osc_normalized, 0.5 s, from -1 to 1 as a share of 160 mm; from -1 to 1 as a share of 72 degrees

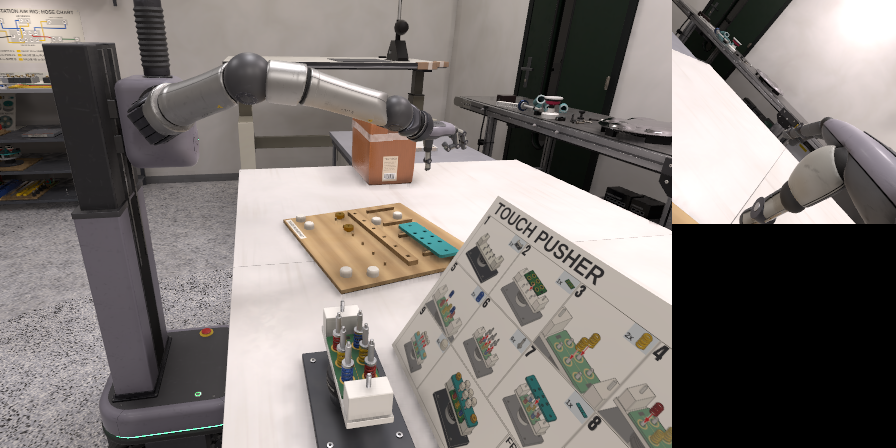R 709 -255 973, 40 25 -88, 87 20 45, 81, tips 12 -10 103, 20 89 104, 5 90 105, -8 34 55. Base. Camera 271 -1181 1220, 18 90 -39, 98 -19 2

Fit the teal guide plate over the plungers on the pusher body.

[-0.139, 0.035, -0.311, -0.103, 0.203, 0.050, -1.00, 0.000, 0.000, 0.000, 0.000, 0.000, 0.000, 0.000, 0.000, 0.000, 0.000, 0.000, 0.000, 0.000, 0.000, 0.000]
